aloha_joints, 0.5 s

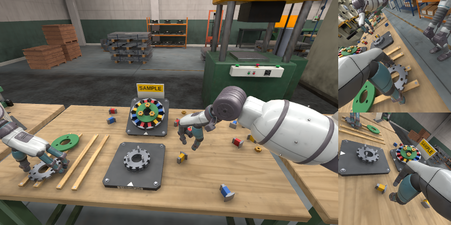R joints 96 43 -66 110 68 -67 13, 718 -44 74, 0 0 -100, 64 77 0, 14, tips 21 34 153, 23 82 155, 8 55 93. L joints 101 82 -80 94 124 -73 -83, 597 507 26, 0 0 -100, -6 100 0, 116, tips 21 10 153, 29 -126 155, 6 -126 154. Torso joints 397. Base. Head 4 32. Camera 238 6 519, 85 6 -53, 7 -100 0
[1.765, 1.430, -1.404, 1.638, 2.167, -1.282, -1.448, 0.97, 0.021, 0.010, 0.153, 0.029, -0.126, 0.155, 0.006, -0.126, 0.154, 1.677, 0.745, -1.145, 1.923, 1.185, -1.162, 0.226, 0.11, 0.021, 0.034, 0.153, 0.023, 0.082, 0.155, 0.008, 0.055, 0.093, 0.397, 0.000, 0.000, 0.000, 0.068, 0.557]

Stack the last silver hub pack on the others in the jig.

[1.765, 1.430, -1.404, 1.639, 2.167, -1.282, -1.448, 0.83, 0.021, 0.001, 0.153, 0.030, -0.119, 0.155, 0.006, -0.116, 0.154, 1.676, 0.746, -1.145, 1.923, 1.185, -1.162, 0.226, 0.11, 0.021, 0.034, 0.153, 0.023, 0.082, 0.155, 0.008, 0.054, 0.093, 0.397, 0.000, 0.000, 0.000, 0.068, 0.558]
